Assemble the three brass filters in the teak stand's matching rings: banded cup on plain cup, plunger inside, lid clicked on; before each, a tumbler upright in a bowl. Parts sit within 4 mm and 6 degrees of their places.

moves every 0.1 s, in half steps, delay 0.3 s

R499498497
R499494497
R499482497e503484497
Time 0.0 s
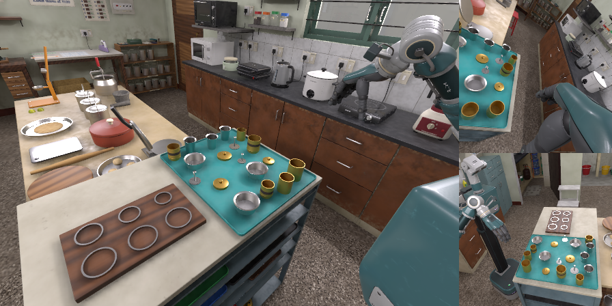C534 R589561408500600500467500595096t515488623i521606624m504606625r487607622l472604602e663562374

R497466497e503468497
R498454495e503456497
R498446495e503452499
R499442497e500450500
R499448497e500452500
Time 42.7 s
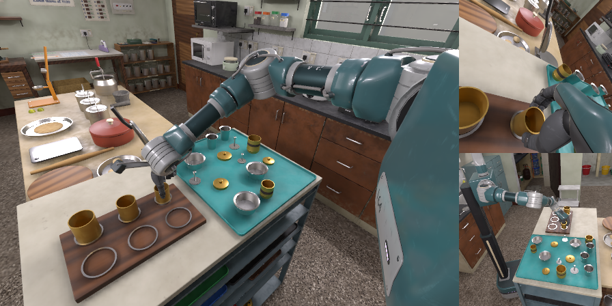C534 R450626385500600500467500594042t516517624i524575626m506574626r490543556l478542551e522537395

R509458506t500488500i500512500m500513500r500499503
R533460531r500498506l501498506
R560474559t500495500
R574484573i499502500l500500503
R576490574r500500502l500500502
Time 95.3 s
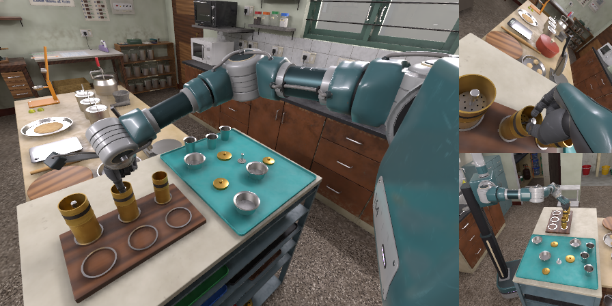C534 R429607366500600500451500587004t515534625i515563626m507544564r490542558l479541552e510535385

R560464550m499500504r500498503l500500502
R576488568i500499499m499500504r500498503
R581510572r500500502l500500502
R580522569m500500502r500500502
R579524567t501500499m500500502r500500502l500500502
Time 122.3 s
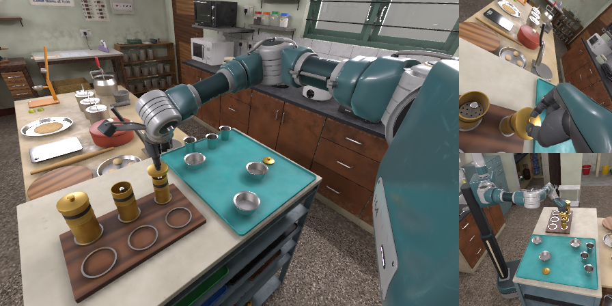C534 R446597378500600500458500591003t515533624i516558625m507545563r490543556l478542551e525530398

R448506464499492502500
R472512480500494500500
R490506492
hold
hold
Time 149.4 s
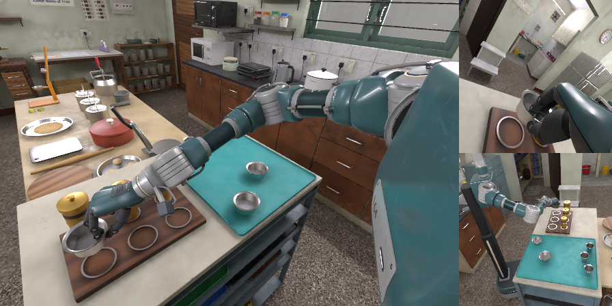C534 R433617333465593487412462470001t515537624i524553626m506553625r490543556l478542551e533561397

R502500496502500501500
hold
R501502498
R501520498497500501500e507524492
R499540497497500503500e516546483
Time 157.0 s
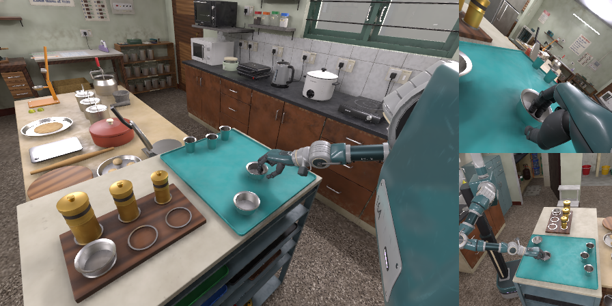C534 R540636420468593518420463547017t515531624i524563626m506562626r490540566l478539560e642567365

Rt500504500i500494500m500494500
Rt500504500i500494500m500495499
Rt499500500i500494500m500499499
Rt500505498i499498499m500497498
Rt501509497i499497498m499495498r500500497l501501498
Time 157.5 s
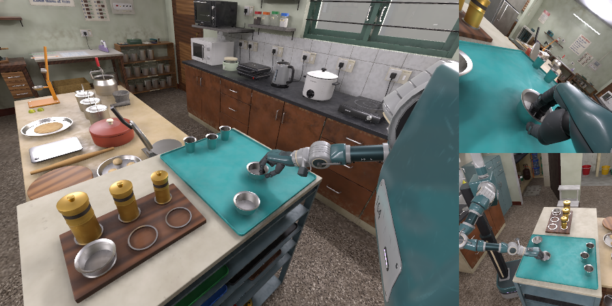C534 R540636420468593518420463547004t515536625i524555626m507554626r490540566l478539560e642567365

hold
R498496499t501509497i499497498r500500497l501500497
R499478497m500495498r500500497l500500498
R494460493502496501500l500500498
R466460471502486501500i499495499r500500497l500500498
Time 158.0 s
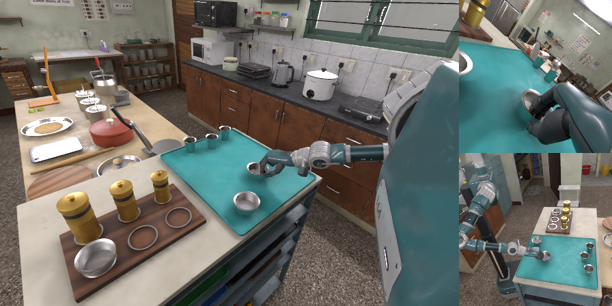C534 R540636420468593518420463547002t515537624i524554626m506553626r490540563l479540558e642567365

R435470448500478500500
R416480436500476500500i499494498r500501497l501501498
R414484430500478500500t501510497m499495497l501501498
R415486429499478502500t501511497i499494497m499494497r500501498l500501498
R413486428499476502500r500501498l500501498
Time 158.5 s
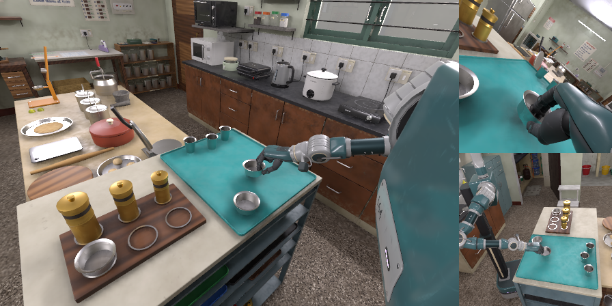C534 R531628413466593515415463537001t515537624i524555626m507553626r490540560l479539555e640565371

R414488430500476500500t501512496
R414488430500476500500r499501499l500501499
R415488429499476502500r499501499
R413486428499476502500
R413486428499476502500e418532532
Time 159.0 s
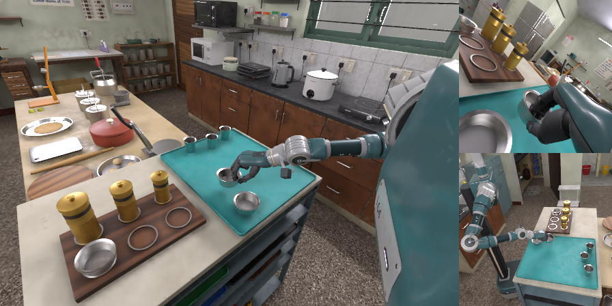C534 R507625394464593508409463518001t515537624i524554625m506553626r490542557l479541552e626574381

R415488429500474500500e414534526
R415488427500474500500e408524530
R413486426499474502500e400506539
R415488429497476501500e397500536
R415488429497478501500e394496528
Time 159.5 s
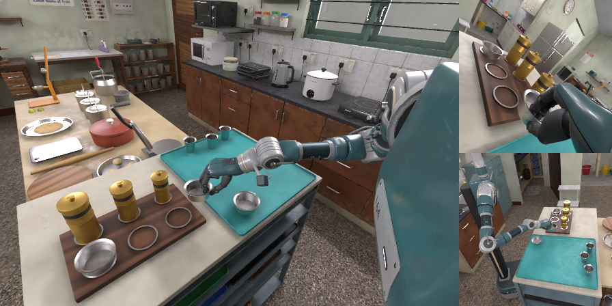C534 R484622375463593500407463497001t516538624i524554625m506553626r490542556l478542551e603583390

R415492427499478502500e391490525
R420496431499478502500e392480521
R441506448499480502500e415474517
R463512468499484502500e444470516
R485510483500490500500
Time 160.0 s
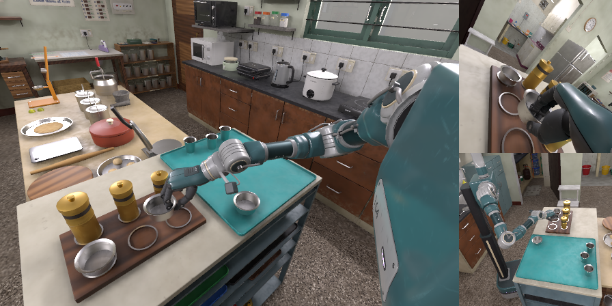C534 R461620357464593492410463478001t516538624i524554625m506553626r490542556l478542551e573582397

hold
R502500496t500509497r500501500
Rt500508498i499495499m500495498
hold
hold
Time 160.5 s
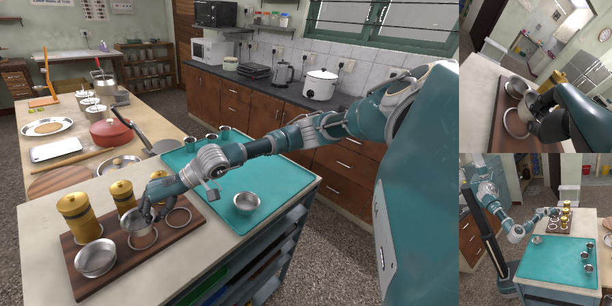C534 R454622351465593489412463469001t516538624i524554625m506553626r490542556l478542551e566578399

R502498496
R502498494
hold
hold
R502500496
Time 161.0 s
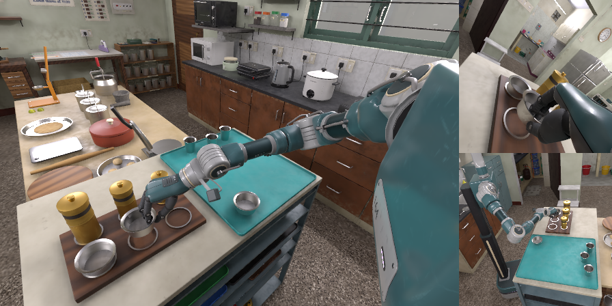C534 R454622351465593488412463469001t515537625i524554626m507553626r490543556l478542551e566578399

hold
R502510496499500502500
R500528494503500503500e499504497
R501540492505500504500e498508495
R501538492505500504500
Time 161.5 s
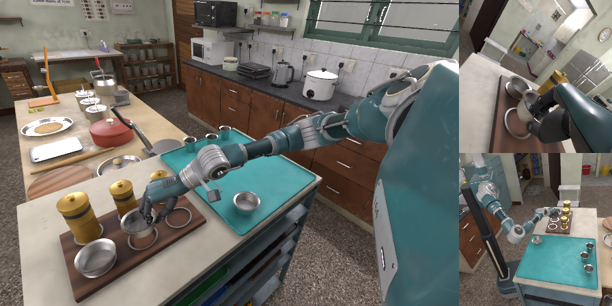C534 R454623351464593488413462469001t515537625i524554626m507553626r490543556l478542551e566579398

R502532494
R502524496
R501514498
R502506496
hold
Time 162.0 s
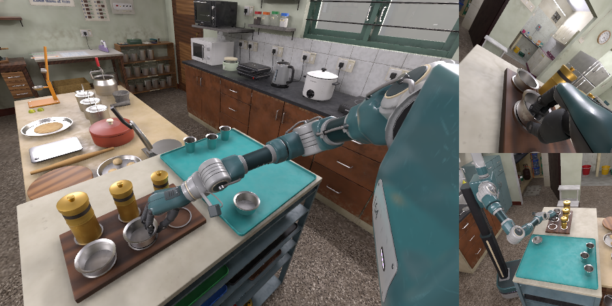C534 R454632350462592491413461468001t515537625i524554626m507553626r490543556l478542551e566582396

hold
R501500498
hold
Rt501504499i499498499m499498499
R501502498t500499500i500499500m500499500
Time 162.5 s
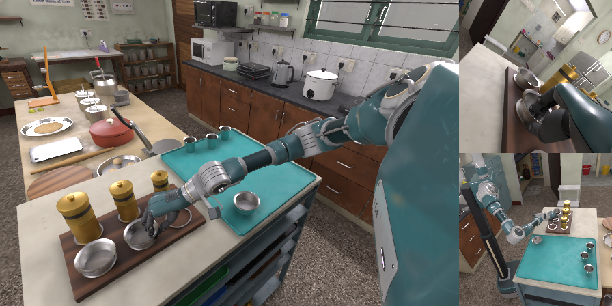C534 R454633350462592491413461468001t515537625i524554626m507553626r490543556l478542551e566582396

Ri500501500m500501500
Rt500498500i500502500m500502500
Rt500498500i500503500m500502500
Rt500497500i500503500m500503500
Rt500491500i500508500m500510499r500498503l500498502
Rt500489499i500508499m500510499r500497504l500499503
R505488498t500494499r500498506l501498506
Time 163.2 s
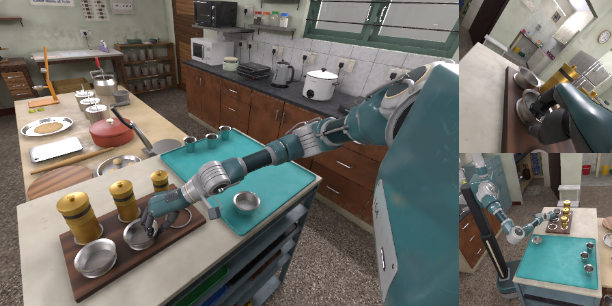C534 R454633350462592491413461468007t515534625i524557626m507556626r490543556l478542551e566582396

R514468502496498498500t499500500r500500504
R530454510494502498500t500503501m499501500r500500503l500500503
R553452519496510498500r500500502l500500502
R575464524496516498500t500501500r500500502
R590480528498516499500r500500502
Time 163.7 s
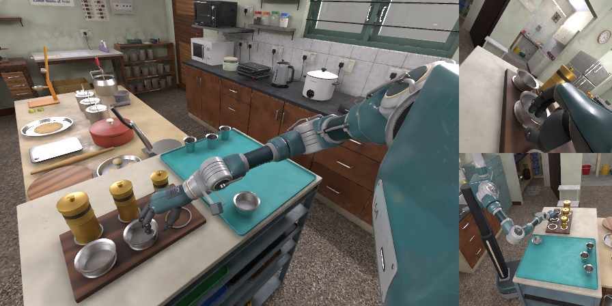C534 R457628351463592489413461469023t515527624i524565625m507566626r490541563l479539557e569579399

R593492531500514500500r500500502l500500501
R585498530500514500500
R577500527500516500500e589480489
R575500524500516500500e594494471
R575500524501514498500e598498460
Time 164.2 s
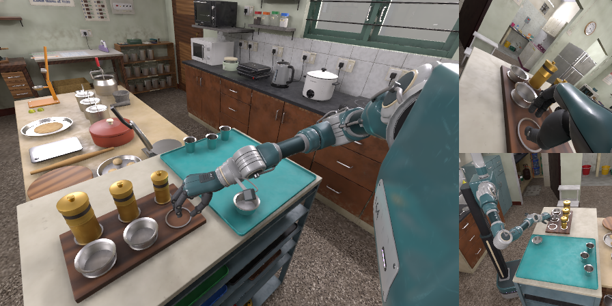C534 R479622360462592493410461482022t515528624i524565625m506566626r490540566l478539559e593573401

R576500526501514498500e597494453
R579500528500516500500e599486447
R583500529500518500500e599478443
R590498532501518498500e601470433
R596500535503518499500e599458426
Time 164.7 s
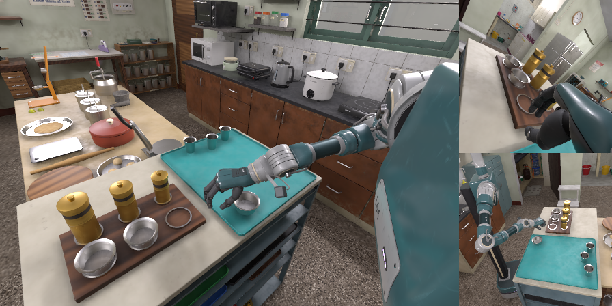C534 R500622367461592497408461495022t515528624i524565625m506566626r490540566l478539559e619571390

R598504535503518499500e592450423
R596508535501518498500e578446426
R575514528501518498500
R549522518501516498500
R522518509501510498500
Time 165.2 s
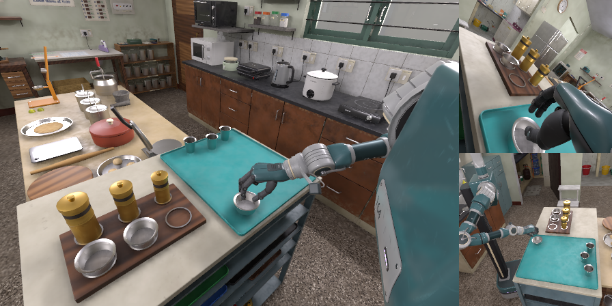C534 R525622376462592504408462510022t515528624i524565625m506566626r490540566l478539559e643560371

hold
R498502499
hold
hold
hold
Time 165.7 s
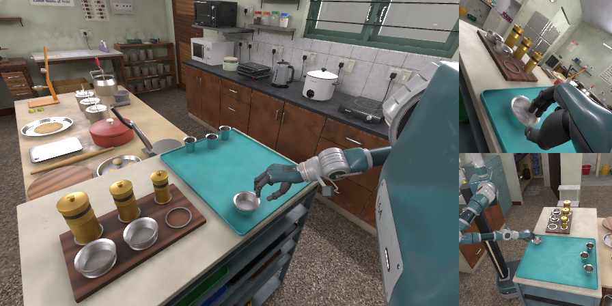C534 R532625379463593507409462516022t515528624i524565625m506566626r490540566l478539559e648559363

hold
R496500500
hold
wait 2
R493514497
R489528495
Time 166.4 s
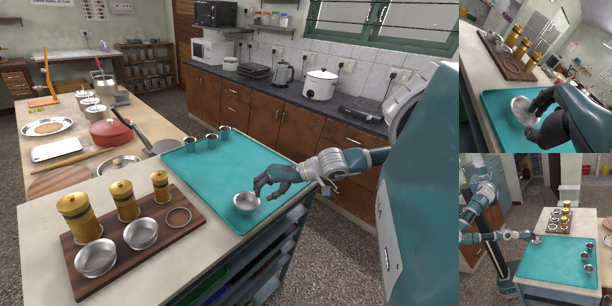C534 R532625379463593507409462516022t515528624i524565625m506566626r490540566l478539559e647559363

R486534497
R484534498
R485532500
R487526499
R492516499
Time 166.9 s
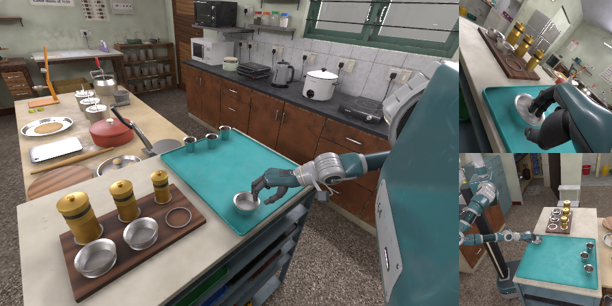C534 R530631379463593507409463517022t515528624i524565625m506566626r490540566l478539559e645565363

hold
hold
hold
hold
Rt500503500i500498500m500497500
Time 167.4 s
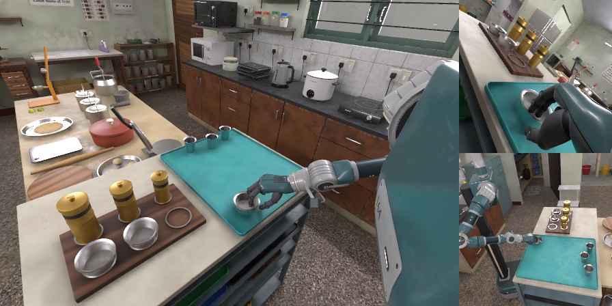C534 R528636379463593507409463516022t515528624i524565625m506566626r490540566l478539559e643569363

R501502498t500505500i500496500m500495500
Rt500505500m500495500
Rt500505500i500496500m500494500
Rt500505500i500496500m500495500
Rt500504500i500496500m500494500
Rt500505500i499496500m500494500
Rt500505500i499496500m500494499
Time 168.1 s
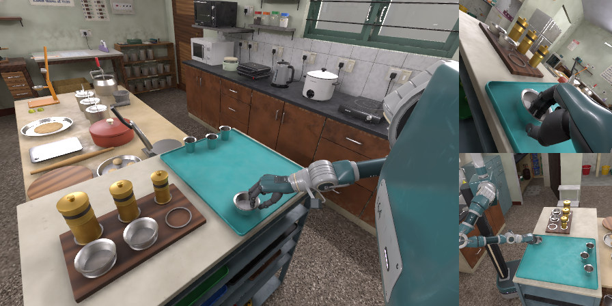C534 R528636379463593507409463516009t515535625i524560625m506558626r490540566l478539559e643568363

Rt500500499i500496500m500499499
R498500499t500502499i500499500m500498499
Rt500507498i500498499m500496498r500500499
R498496499t501512497i499497499m500494498r500500497l501500498
R499480497t501514496i499496498m500493497
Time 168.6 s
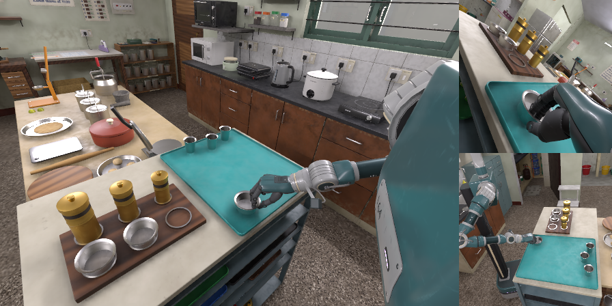C534 R528636379463593507409463516003t515537625i524556626m506554626r490540566l478539559e643568363

R493464495t501512496i499495498r500500497l501501497
R467462491500492500500t501512496i499494498r500500497
R435468484500484500500l501500498
R412476482500480500500r500500497l500500498
R405482479500482500500
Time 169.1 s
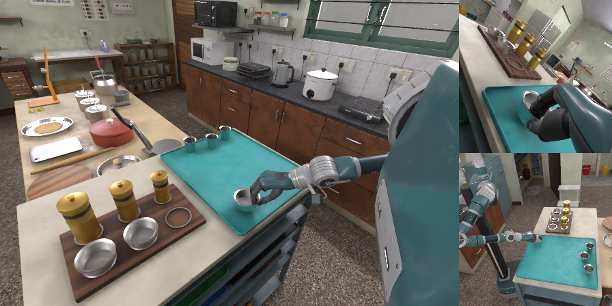C534 R526630378463593506408462515001t516539624i524556625m507554626r490540562l479540556e642567366

R405486479500482500500r500501497l500500498
R407486475499480502500
R408486476499482502500r500501498l500501498
R408484478500484500500
R408484476500484500500
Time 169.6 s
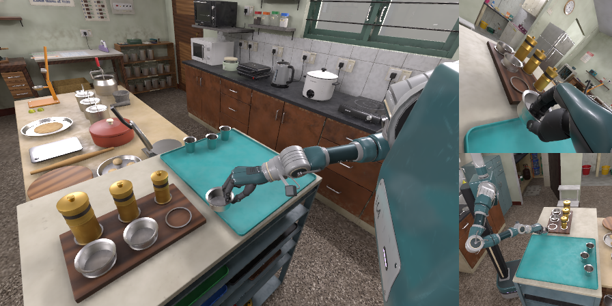C534 R501626373463593499407463498000t516539625i524556625m507554626r490541558l479540553e621574386

R415486476499486502500r500501499l500501498e408514534
R433490479499488502500e429506525
R454492486e449498518
R478494491499496502500e474496511
Re493496506
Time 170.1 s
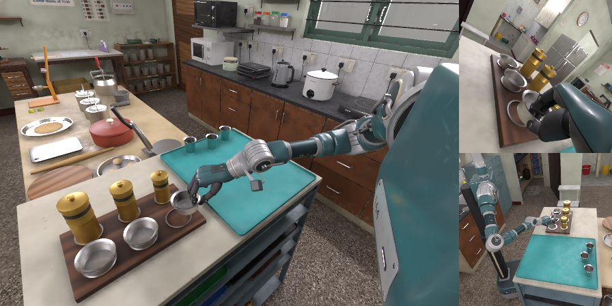C534 R478622368463593495408463486000t516539625i524556625m507554626r490542556l478542551e597579395

hold
hold
hold
hold
hold
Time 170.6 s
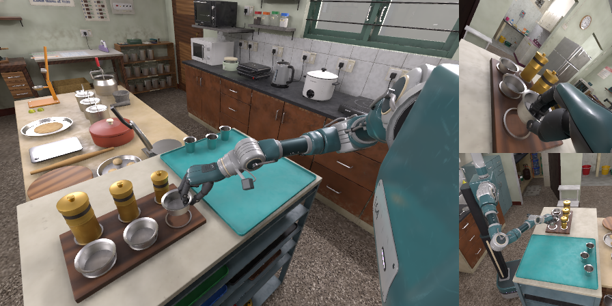C534 R475622367463593494409462485000t516539625i524556625m507554626r490542556l478542551e594579396

R503498497
hold
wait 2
R500520494e503502488
R502540490500500504500e504512480
R502544490
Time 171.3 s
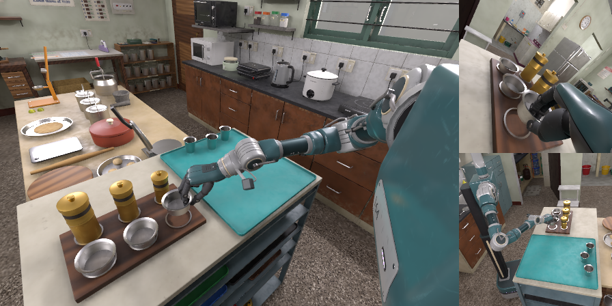C534 R476622367463593494409462485000t516539625i524556625m507554626r490542556l478542551e594579396

R500536494
R502526496
R502520496
R502510496
hold
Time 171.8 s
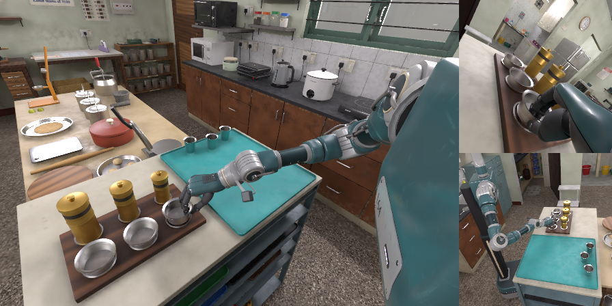C534 R475631366461592494409460485000t516539625i524556625m507554626r490542556l478542551e594582392

hold
Rt501506498i499497499m499496498
R501502498t500499500i500499500m500499500
Ri500501500m500501500
Rt500499500i500502500m500502500
Rt500498500i500503500m500502500
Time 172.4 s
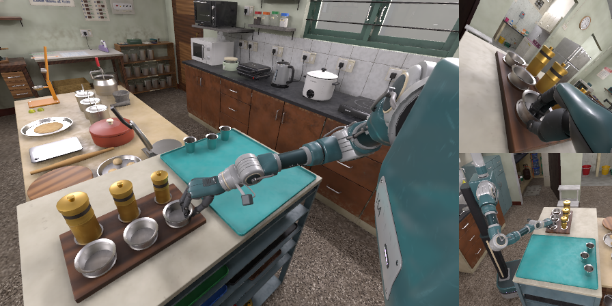C534 R475633366461592494409460485001t516538625i524556626m507554626r490542556l478542551e594583392

Rt500497500i500503500m500503500
Rt500492500i500508500m500509500r500499502l500499503
R502494496t500488500i500512500m500514499r500498506
R510478497t500484500i500516500m499517499l501498506
R518460503500502500500t500483500i500517500m499517500l500499503
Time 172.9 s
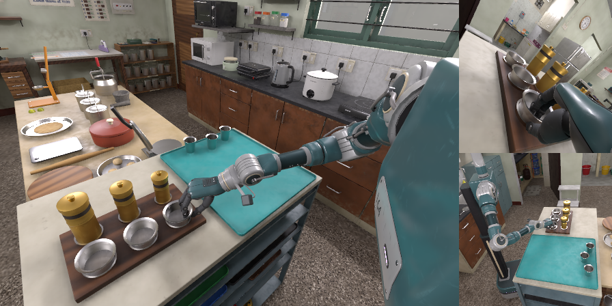C534 R476633366461592494409460485011t515534625i524561626m507559626r490542557l478542551e594583392

R519454512499510497500t500482500i500517500m499517500r500500502l501498503
R515458526500520494500t500484500i500514500m500514500r500500502l501499503
R510470556499526491500i500507500
R505482584499528491500r500500502l500500502
R505490599499528491500r500500502
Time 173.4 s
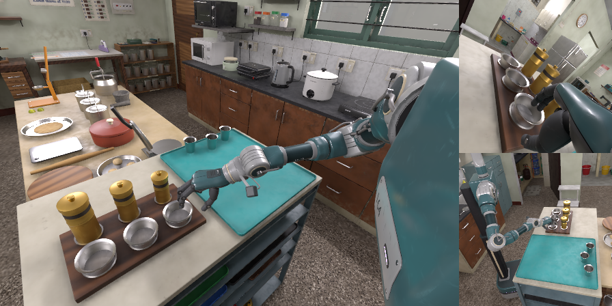C534 R479624370462593496408462492062t515509625i524587626m506585626r490540563l479539557e599580392

R506492602500528489500
R504490601500530489500e496486509
R504490601498534488500
R505492599498534488500
R504492601500534489500
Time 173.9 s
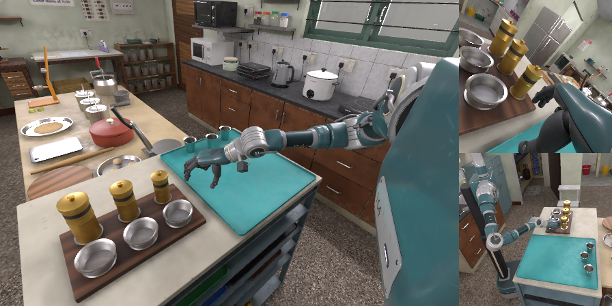C534 R481621396471596504406471517070t515504625i524589626m507589625r490540566l479539559e600575396

R504492601498534488500
R504492601496534490500
R504492601495534491500e467502508
R504492601495534491500e460506508
R504490601495534491500e453502509
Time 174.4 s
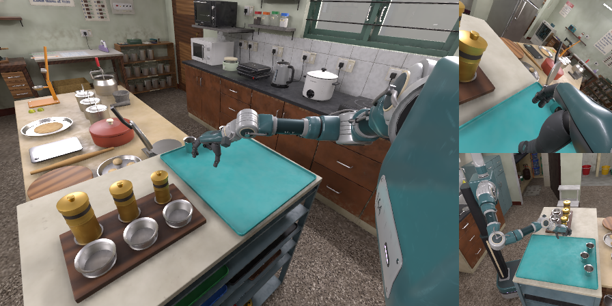C534 R483619425483598508414481547070t515504625i524589626m507589625r490540566l479539559e594574399

R504490603493532491500e449498509
R504492603495530491500e442496509
R504494601495528491500e439490512
R503498594495530491500e438478516
R503504583497530492500e436476513
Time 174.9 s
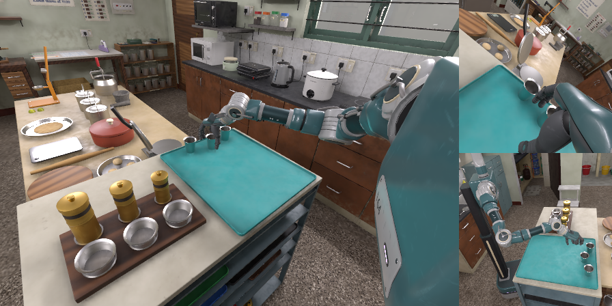C534 R484617453493600504432492572070t515504625i524589626m507589625r490540566l479539559e582574401

R502508555498524495500e448484505
R501512524497516497500e465492501
R504506506501510498500
R503500499
hold
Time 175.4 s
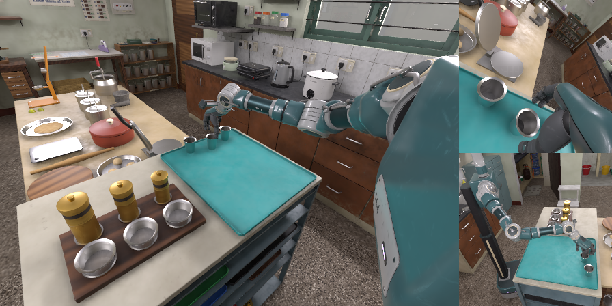C534 R485619472499600499450500586070t515504625i524589626m507589625r490540566l479539559e568569404

hold
R498516499
R497532501498500499500e482500497
R498538499e485496500
R501530498
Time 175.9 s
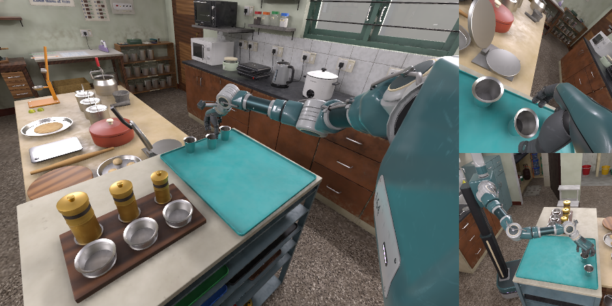C534 R485621472499600500452499587070t515504625i524589626m507589625r490540566l479539559e567570403

R503516497
hold
hold
R502498496
hold
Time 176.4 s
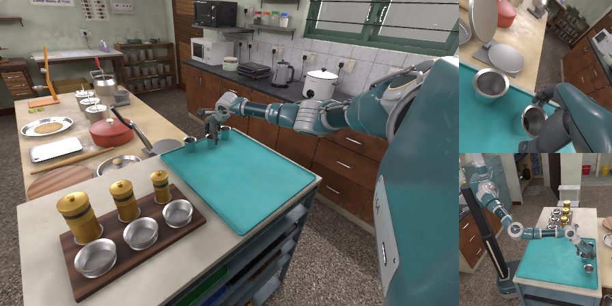C534 R485628473500600499451500587070t515504625i524589626m507589625r490540566l479539559e565570403

hold
R503496497
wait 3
Rt500503500i500497500m500495500
hold
Rt500503500m500495500
Rt500503500i500497500m500495500
Rt500503500m500495500
